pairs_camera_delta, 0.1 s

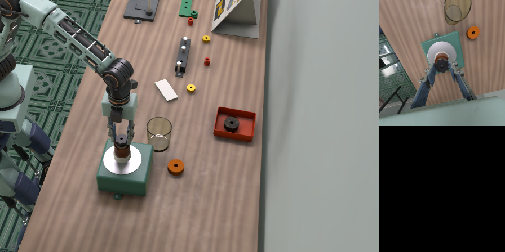R -216 35 1642, -7 64 76, 99 16 -5, 37. Base. Camera 2388, 7 -64 -76

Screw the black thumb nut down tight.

position x=+1 y=+1 z=-1 rotation rx=-1.9 ry=+17.7 rz=+21.0 grip=-37 | base forward=+0 left=+0 turn_left=+0.0
